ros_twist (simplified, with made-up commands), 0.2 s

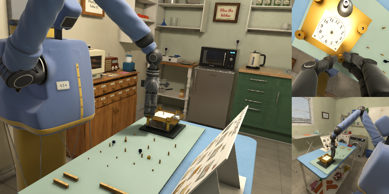R 566 131 104, -1 -1 -100, 60 -80 0, 13, tips 0 -19 176, 15 16 178, -15 16 178. Base. Camera 1141 -782 472, -53 81 -26, 82 57 8

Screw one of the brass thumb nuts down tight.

twist: {linear: {x: 0.006, y: 0.002, z: 0.001}, angular: {x: 0.02, y: 0.01, z: -1.88}}
gripper: {position: 0.000}
thumb: {thumb_x: 0.000, thumb_y: 0.004, thumb_z: -0.005}
index: {index_x: 0.000, index_y: -0.005, index_z: -0.004}
middle: {middle_x: 0.000, middle_y: 0.000, middle_z: 0.000}
cmd_vel: {linear: {x: 0.000, y: 0.000}, angular: {z: 0.00}}
